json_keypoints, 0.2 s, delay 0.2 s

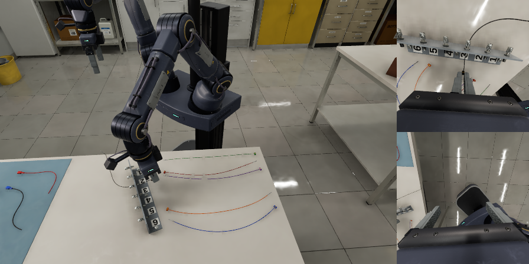R 388 -133 255, 0 1 -100, -61 -79 0, 110. L 521 316 51, -15 5 -99, -36 -93 1, 5. Camera 767 721 634, -57 -50 -66, -66 75 0
{"right": {"points": [388.8, -134.2, 375.0, 428.2, -82.0, 255.2, 348.7, -184.9, 254.8]}, "left": {"points": [538.6, 310.8, 169.9, 516.2, 304.9, 51.5, 525.2, 327.9, 51.3]}}

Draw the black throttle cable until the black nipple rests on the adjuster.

{"right": {"points": [388.6, -134.4, 375.1, 428.0, -82.2, 255.3, 348.6, -185.1, 254.8]}, "left": {"points": [533.3, 313.1, 171.0, 511.3, 310.1, 52.7, 518.5, 328.7, 52.5]}}
